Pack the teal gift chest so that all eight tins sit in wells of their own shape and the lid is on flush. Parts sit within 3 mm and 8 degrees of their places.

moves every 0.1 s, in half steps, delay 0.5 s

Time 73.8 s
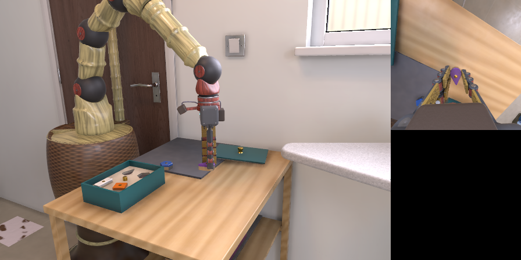C515 R507584474500600499500499400030e439455526

R454488506502540502500
R452490505500542500500
R452492507500542500500
R452492507500540500500
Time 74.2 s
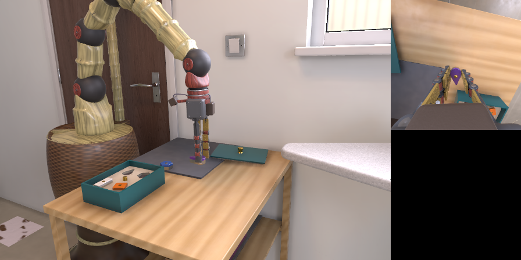C515 R499579475501600499467500406030e431449530

R452494505500540500500
R450496505500540500500
R450496507500540502500
R448498507500540502500
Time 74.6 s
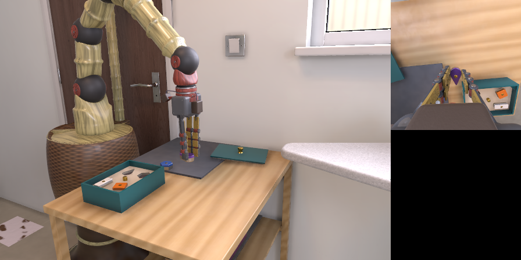C515 R491577476500600500444500417030e427446532

R450498507500542500500
R450496505500542500500
R450496505502540500500
R450496507502540500500
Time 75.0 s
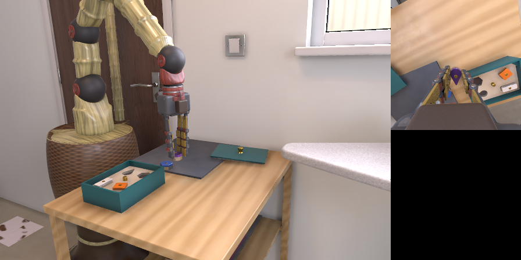C515 R480577477500600499421500439030e420443535

R450498507500540500500
R450496507500540502500
R450496507500540502500
R450498505500542502500
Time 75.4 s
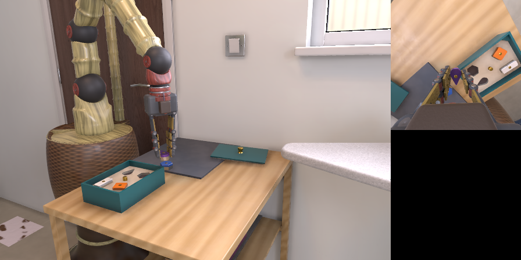C515 R471577478500600499408500462030e415441537

R448500507500542500500
R450498507500540500500
R450500507500540500500
R450504507500540502500
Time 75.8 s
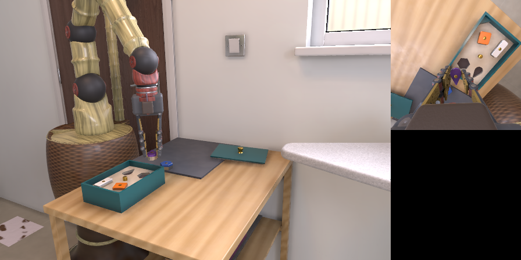C515 R461577479500600500401500490030e410439540

R452510505500540502500
R456518506500534500500
R464526506500528500500
R479522504500516500500
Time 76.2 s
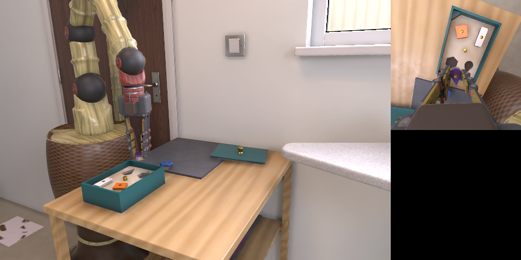C515 R451577480501600500402501519030e405438543

R492510501500506502500
hold
R500498502500500500500
hold
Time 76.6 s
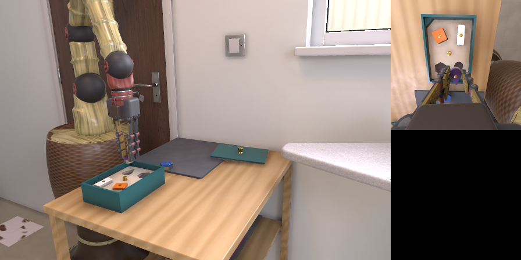C515 R442580482501600500410501544030e401437545

hold
R498518502500498500500
R500538502500496500500
R500540502
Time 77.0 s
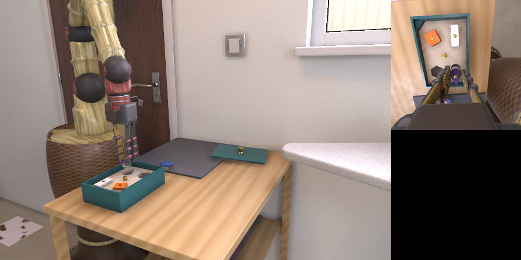C515 R440583482500600500413500549030e402438543

R500524500500498500515
R498512502500500498507
R498508502
R498504502
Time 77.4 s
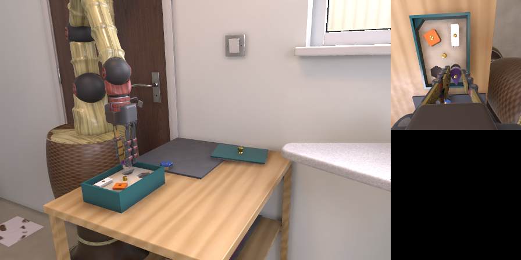C515 R440587482500600500412500548030e403440541

hold
hold
hold
hold
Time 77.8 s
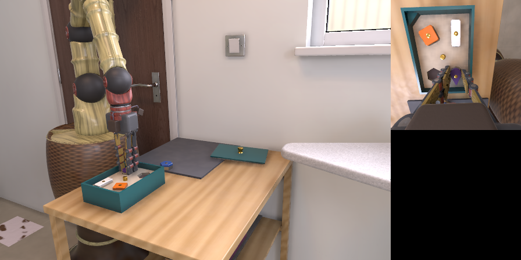C515 R440591482500600501412500547031e405441538

hold
R500468502
R503440507498500500520
R522428533494504491500
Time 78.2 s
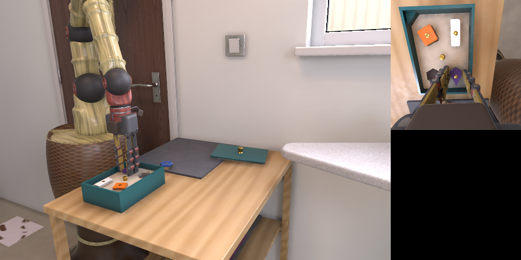C515 R440592482500600501412500547037e405441538

R542440561489506484500
R558464582486508477500
R565488589484510475500
R568506592485510471500
R565510589487510471500
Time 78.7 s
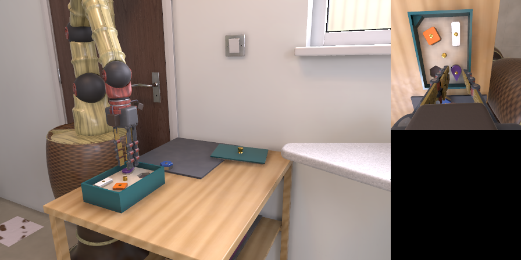C515 R441584483501600499412501547037e402439542

R555508577491508474500
R542506561493506480500
R524502535496502487500
hold
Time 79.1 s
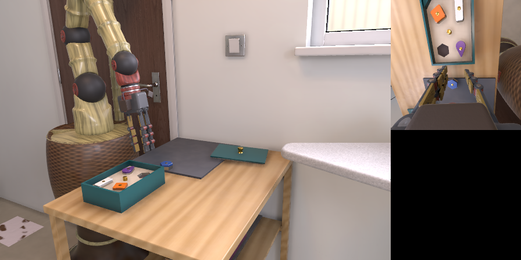C515 R453579499516598488417520552050e394435559

hold
hold
R502508498507500507500
R507516493511500516500
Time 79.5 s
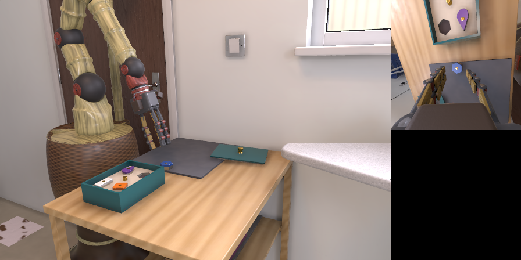C515 R464581513530593478424537553057e388436565

R514526488516500523500
R514530488518500526500
R514534488519500528500
R512534490520500526500
